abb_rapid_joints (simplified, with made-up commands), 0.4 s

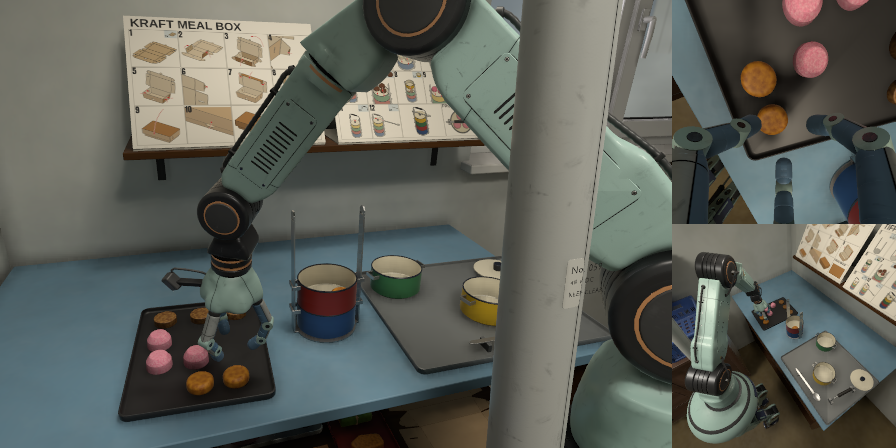R joints -46 36 101 -21 31 109, 375 377 83, 16 3 -99, 69 -72 9, 50, tips 0 -33 146, 29 16 146, -29 16 147. Torso joints 281. Base. Camera -277 431 545, 88 -31 -37, -32 -95 3
MoveAbsJ [-46.2,36.2,101.3,-21.1,31.4,109.2], v10, fine, tool0;
g_MoveTo 50.1;
Set_thumb [0.0,-33.1,146.5];
Set_index [28.6,16.4,146.1];
Set_middle [-28.7,16.4,146.5];
Set_torso [281.3];
Set_base [0.0,0.0,0.0];

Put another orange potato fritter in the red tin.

MoveAbsJ [-46.1,36.9,101.4,-21.5,30.4,109.6], v20, fine, tool0;
g_MoveTo 55.6;
Set_thumb [0.0,-38.1,146.5];
Set_index [32.6,19.4,146.1];
Set_middle [-32.7,19.4,146.5];
Set_base [0.0,-0.1,0.0];
